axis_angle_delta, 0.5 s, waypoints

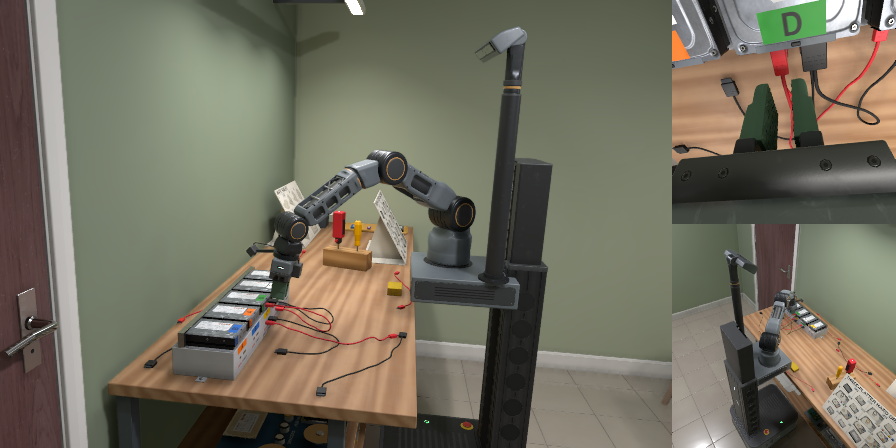R 538 369 127, 17 0 -99, 0 -100 0, 17. Base. Camera 217 1671 598, 13 -97 -20, -99 -14 3

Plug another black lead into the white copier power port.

position: 2.1 -9.8 2.5; rotation: -0.60 -0.48 -0.64 0.2; gripper: 3.7
base: 0.0 0.0 0.0
